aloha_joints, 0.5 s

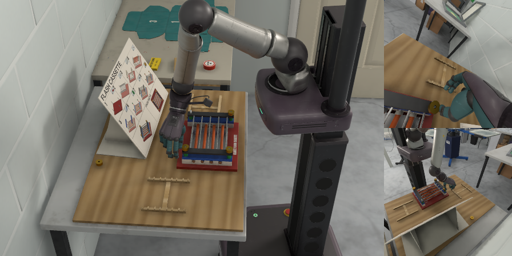R joints -8 60 -26 115 -82 -57 18, 430 18 103, 0 0 -100, 42 91 0, 37, tips 16 20 124, 24 71 125, 6 72 125, -10 40 66, -21 39 60. Torso joints 799. Base. Camera 482 1424 1345, -6 -77 -63, -100 9 -1
[-0.138, 1.039, -0.449, 2.008, -1.427, -0.990, 0.306, 0.39, 0.016, 0.020, 0.124, 0.024, 0.071, 0.125, 0.006, 0.072, 0.125, -0.010, 0.040, 0.066, -0.021, 0.039, 0.060, 0.799, 0.000, 0.000, 0.000]

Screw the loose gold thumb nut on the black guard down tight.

[-0.080, 1.044, -0.472, 2.073, -1.435, -1.028, 0.210, 0.37, 0.016, 0.022, 0.124, 0.024, 0.071, 0.125, 0.006, 0.072, 0.125, -0.010, 0.040, 0.066, -0.021, 0.040, 0.059, 0.799, 0.000, 0.000, 0.000]
